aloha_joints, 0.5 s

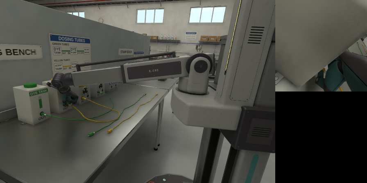R joints 2 79 254 -36 -80 111, 795 -132 43, 17 1 -99, -21 -98 -4, 0, tips 17 36 104, 19 59 105, 7 32 69, -8 29 63, -17 31 56. Torso joints 682. Base. Camera 253 773 443, 9 -96 -27, -99 -11 6
[0.030, 1.380, 0.254, -0.634, -1.390, 1.934, 0.00, 0.017, 0.036, 0.104, 0.019, 0.059, 0.105, 0.007, 0.032, 0.069, -0.008, 0.029, 0.063, -0.017, 0.031, 0.056, 0.682, 0.000, 0.000, 0.000]

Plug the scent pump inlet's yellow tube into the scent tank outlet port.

[0.031, 1.383, 0.270, -0.631, -1.429, 1.986, 0.00, 0.020, 0.055, 0.088, 0.023, 0.041, 0.094, 0.007, 0.032, 0.069, -0.008, 0.029, 0.062, -0.016, 0.031, 0.057, 0.682, 0.000, 0.000, 0.000]
